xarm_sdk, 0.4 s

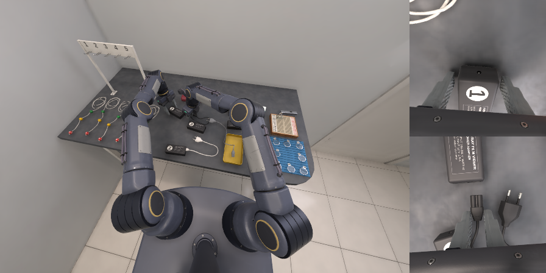R 601 168 39, 12 22 -97, 88 -47 0, 17. L 659 300 18, -12 -23 -97, 88 -47 0, 64. Camera 44 10 689, 54 6 -84, 11 -99 0
right.set_servo_cartesian([601.4, 167.8, 39.4, 179.7, -14.3, 62.2])
right.set_gripper_position(130)
left.set_servo_cartesian([659.5, 300.3, 18.4, 179.8, 14.9, 61.8])
left.set_gripper_position(491)

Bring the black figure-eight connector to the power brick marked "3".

right.set_servo_cartesian([600.0, 119.1, 85.8, 179.7, -14.3, 65.4])
right.set_gripper_position(61)
left.set_servo_cartesian([658.5, 298.9, 28.5, 179.9, 14.9, 61.7])
